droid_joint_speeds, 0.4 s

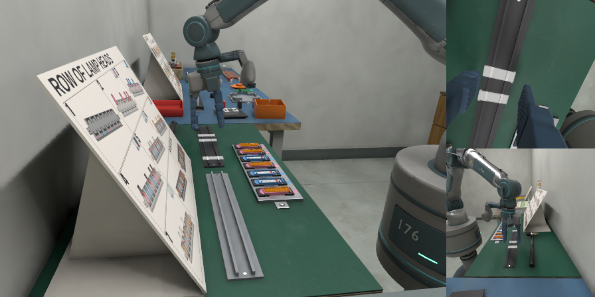R joints 47 44 79 -5 67 -118, 432 -457 52, -18 6 -98, -95 26 19, 56. Torso joints 76. Base. Camera 783 357 310, -39 -85 -35, -91 40 2

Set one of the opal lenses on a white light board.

[0.01, 0.08, -0.09, -0.01, 0.01, 0.00, 0.37, 0.000, 0.000, 0.000, 0.000]
